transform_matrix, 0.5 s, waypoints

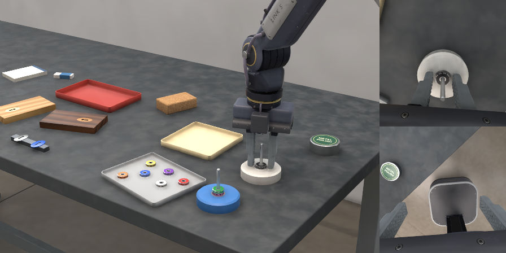R 440 71 243, 0 0 -100, 0 -100 0, 110. L 396 419 33, 0 0 -100, -53 -85 0, 29. Camera -645 860 591, 88 -25 -40, -27 -96 -1
right matrix: 1.000 0.000 -0.002 0.440 0.000 -1.000 -0.002 0.071 -0.002 0.002 -1.000 0.243; gripper: 0.110
left matrix: 0.847 -0.532 0.000 0.396 -0.532 -0.847 0.004 0.419 -0.003 -0.003 -1.000 0.033; gripper: 0.029

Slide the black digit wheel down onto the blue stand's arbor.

right matrix: 1.000 0.000 -0.001 0.440 0.000 -1.000 -0.001 0.071 -0.001 0.001 -1.000 0.243
left matrix: 0.847 -0.532 0.000 0.396 -0.532 -0.847 0.005 0.419 -0.003 -0.004 -1.000 0.045; gripper: 0.000
